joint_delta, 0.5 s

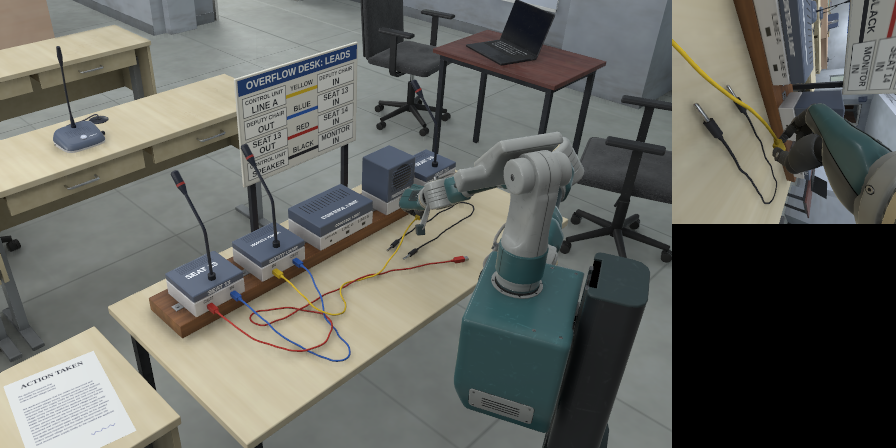R joints 18 99 -51 90 30 -33 41, 415 -692 99, -9 -63 -77, 99 -16 1, 2, tips 17 35 123, 16 60 124, 7 45 63, -10 43 56, -22 42 51. Torso joints 650. Base. Camera -28 891 1128, 34 -77 -55, -91 -41 0

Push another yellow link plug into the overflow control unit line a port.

R594563386572362662526498t501521492i504479491m500500501r500500500l500500501 B500500500
